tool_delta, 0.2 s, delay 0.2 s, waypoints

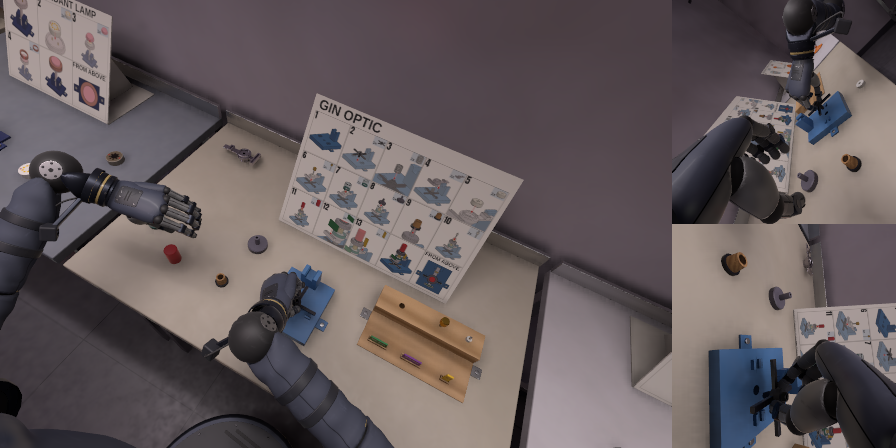R -8 701 276, 49 86 15, -29 0 96, 5, tips 15 33 124, 16 62 125, 7 45 63, -11 43 56, -22 42 51. L -250 618 390, 46 88 14, -86 41 30, 50, tips 15 -14 124, 21 -79 125, 4 -79 125, -12 -80 122, -28 -82 110. Camera 1647, 10 82 57, 99 -12 0

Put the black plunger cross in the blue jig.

R503511505499500500495t502517494i502484494m500499501r500500500l501499501 L500500500501500498501t500500500i500499500m500501500r500500500l500499500
